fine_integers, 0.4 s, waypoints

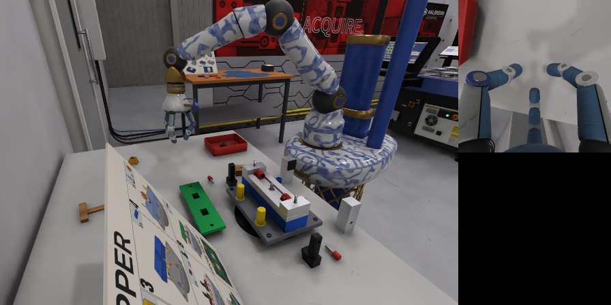R 519 -288 76, 10 6 -99, 94 -34 7, 42, tips 0 -29 147, 25 14 147, -25 14 147. Base. Camera 899 411 394, -60 -67 -44, -75 66 2
51891,-28845,7615,25571,18078,1825,4195,0,-2910,14651,2533,1433,14682,-2488,1434,14712,0,0,0

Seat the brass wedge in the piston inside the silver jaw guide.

56584,-30604,7386,28574,11755,2270,4153,0,-2922,14728,2546,1433,14676,-2493,1447,14706,11,-1,1
